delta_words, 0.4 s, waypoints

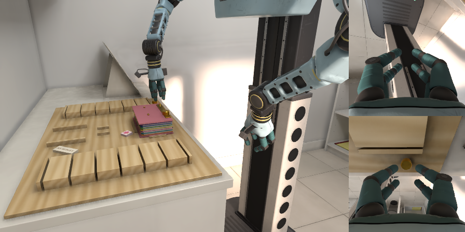R -80 299 1085, 8 100 2, -30 0 95, 33, tips 18 -25 131, 19 25 131, -19 25 131, -19 -25 131. L 275 380 759, 11 88 45, -62 -29 72, 19, tips 19 18 131, 19 -18 131, -19 -18 131, -19 18 131. Base. Camera 1140, -1 34 94, 100 2 0

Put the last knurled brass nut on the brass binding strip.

R down 20 tipaway 0 open 1t500500500i500501500m500500500r500500500 L right 0 open 1t500500500i500500500m500500500r500500499 B500500500
